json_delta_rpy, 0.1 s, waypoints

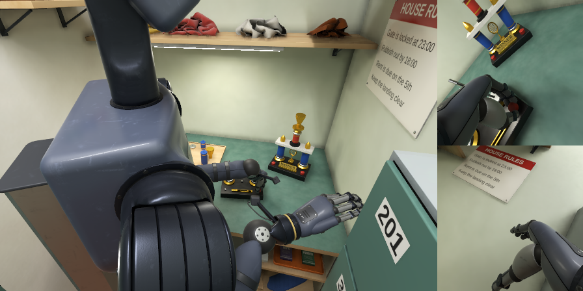R 469 -84 1138, 84 -2 -54, 54 -2 84, 96, tips 15 -12 123, 21 106 124, 4 106 125, -13 107 122, -28 104 102. L 470 315 853, -2 3 -100, -76 -66 -1, 12, tips 15 -33 124, 24 -59 125, 6 -61 125, -10 -43 56, -22 -41 51. Base. Camera 78 -361 1602, 24 80 -55, 96 -29 -1

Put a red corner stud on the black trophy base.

{"right": {"position": {"x": -0.7, "y": 1.0, "z": 0.6}, "rotation": {"roll": 0.1, "pitch": 0.2, "yaw": 0.1}, "thumb": {"thumb_x": 0.0, "thumb_y": 0.1, "thumb_z": 0.0}, "index": {"index_x": 0.0, "index_y": -0.1, "index_z": 0.0}, "middle": {"middle_x": 0.0, "middle_y": -0.1, "middle_z": 0.0}, "ring": {"ring_x": 0.0, "ring_y": -0.1, "ring_z": 0.0}, "little": {"little_x": 0.0, "little_y": -0.1, "little_z": 0.0}}, "left": {"position": {"x": 0.1, "y": 0.0, "z": -5.1}, "rotation": {"roll": -0.9, "pitch": -0.7, "yaw": 0.1}, "grip": 0.00, "thumb": {"thumb_x": 1.6, "thumb_y": -14.2, "thumb_z": -4.4}, "index": {"index_x": -1.2, "index_y": 7.1, "index_z": -2.3}, "middle": {"middle_x": -0.3, "middle_y": 6.7, "middle_z": -2.7}, "ring": {"ring_x": -0.1, "ring_y": -0.3, "ring_z": -0.2}, "little": {"little_x": 0.4, "little_y": 0.0, "little_z": 0.0}}}
